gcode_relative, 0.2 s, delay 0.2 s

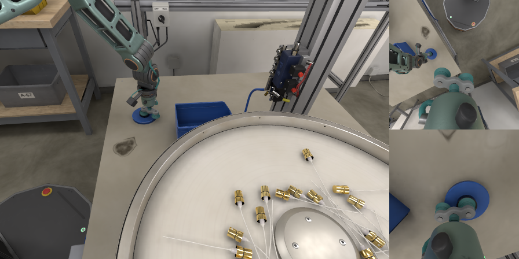R 572 -239 20, 0 2 -100, -40 92 2, 0. L 458 -35 445, 0 0 -100, 0 100 0, 40. Camera 136 -751 594, 59 40 -70, 60 -80 4

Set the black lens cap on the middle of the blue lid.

T1 G91 G1 X0.0 Y0.0 Z0.0 A0.0 B0.0 C0.0 S40.0
